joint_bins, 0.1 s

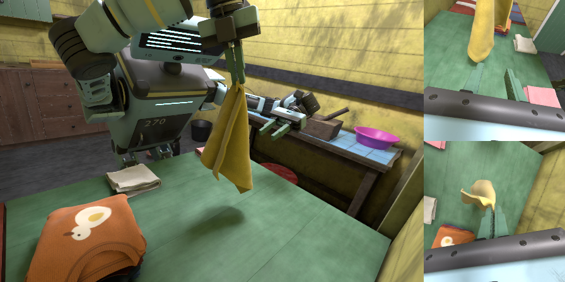R joints 154 19 -73 64 105 -104 -69, 583 -95 1152, 21 27 -94, 81 49 33, 4. L joints 111 47 -60 92 132 -68 -56, 556 125 974, -5 -91 -42, -100 8 -4, 40. Torso joints 270. Base. Camera 888 -439 1203, -66 63 -41, 65 75 12

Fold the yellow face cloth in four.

128 127 129 127 127 127 117 9 128 127 129 127 128 127 125 93 128 128 128 128
